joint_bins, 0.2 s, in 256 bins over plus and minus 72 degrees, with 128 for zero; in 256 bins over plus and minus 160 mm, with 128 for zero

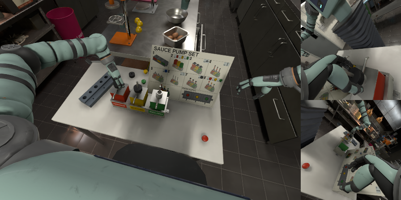R joints 35 69 -28 98 129 -86 -25, 441 -299 287, 0 0 -100, 26 97 0, 44, tips 12 11 105, 18 67 106, 3 67 106. L joints 62 60 -76 71 154 -96 -81, 443 292 190, -1 0 -100, 55 83 0, 55, tips 12 -6 105, 20 -73 106, 5 -73 106. Torso joints 386. Base. Head 14 57. Camera 70 16 704, 51 13 -85, 24 -97 0

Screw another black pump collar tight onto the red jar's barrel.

128 128 128 128 128 128 128 140 128 128 128 128 128 128 128 128 128 120 140 132 145 116 163 148 176 128 128 128 128 128 128 128 128 128 128 128 128 128 128 128
